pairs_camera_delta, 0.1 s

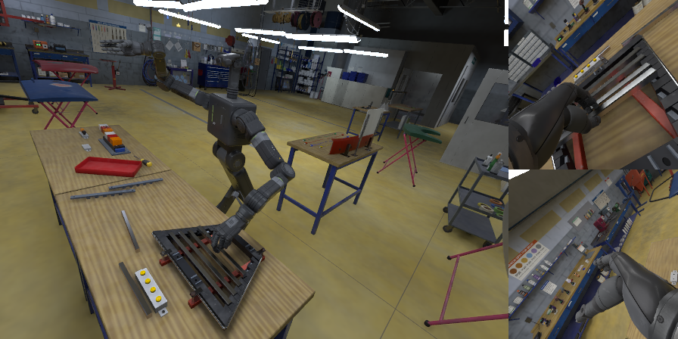R -696 -605 1147, -46 42 -78, -88 -31 36, 96, tips 15 -12 123, 21 106 124, 4 106 125, -13 107 122, -28 104 102. L -130 296 910, -25 90 35, 74 -5 67, 11, tips 15 -37 125, 22 -64 126, 3 -62 126, -10 -40 66, -21 -39 60. Base. Camera 1587, 15 -89 -43

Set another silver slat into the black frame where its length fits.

R: position x=+0 y=+0 z=+0 rotation rx=-0.1 ry=+0.0 rz=+0.0 | L: position x=-1 y=+8 z=+4 rotation rx=-0.1 ry=+0.0 rz=-0.1 grip=-11 thumb thumb_x=-1 thumb_y=-9 thumb_z=-3 index index_x=+0 index_y=+3 index_z=-1 middle middle_x=+0 middle_y=+5 middle_z=-2 ring ring_x=-1 ring_y=+0 ring_z=+0 little little_x=+1 little_y=+0 little_z=+0 | base forward=+0 left=+0 turn_left=+0.0
